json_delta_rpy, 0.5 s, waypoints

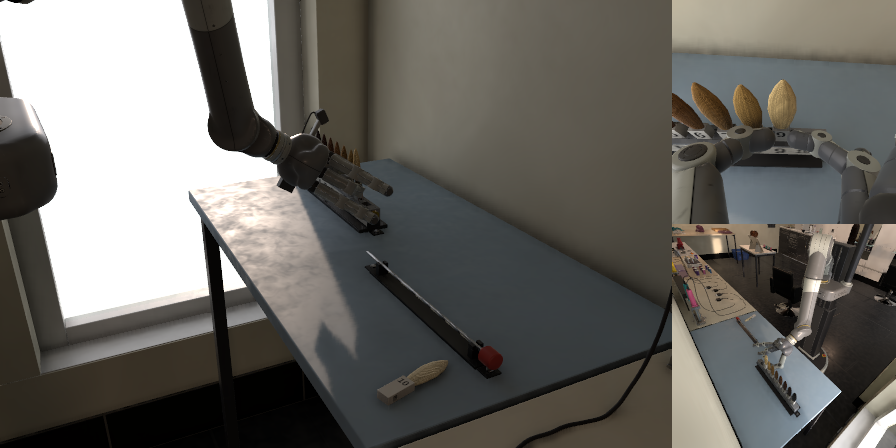R 714 221 72, 83 -8 -55, -9 -100 1, 12, tips 0 -22 158, 30 126 155, 0 14 160, -30 104 173. Camera 129 -786 500, 43 81 -40, 88 -48 -2

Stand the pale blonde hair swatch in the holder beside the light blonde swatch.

{"arm": {"position": {"x": -0.7, "y": -1.3, "z": -7.9}, "rotation": {"roll": 1.7, "pitch": 12.7, "yaw": 1.0}, "grip": 0.00, "thumb": {"thumb_x": 0.0, "thumb_y": 5.5, "thumb_z": -2.8}, "index": {"index_x": 0.0, "index_y": 0.1, "index_z": -0.1}, "middle": {"middle_x": 0.0, "middle_y": -8.7, "middle_z": -4.8}, "ring": {"ring_x": 0.0, "ring_y": 6.4, "ring_z": -4.5}}}
